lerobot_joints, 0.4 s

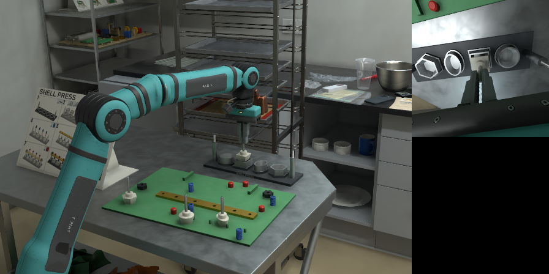R joints -10 26 68 0 86 -18, 898 154 114, 0 0 -100, -48 88 0, 7. Camera -188 -1311 799, 50 79 -35, 84 -55 -3
{"j1.pos": -10.3, "j2.pos": 25.6, "j3.pos": 68.5, "j4.pos": 0.2, "j5.pos": 85.8, "j6.pos": -18.4, "grip.pos": 6}

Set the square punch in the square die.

{"j1.pos": -10.3, "j2.pos": 25.6, "j3.pos": 70.4, "j4.pos": 0.2, "j5.pos": 83.8, "j6.pos": -18.4, "grip.pos": 0}
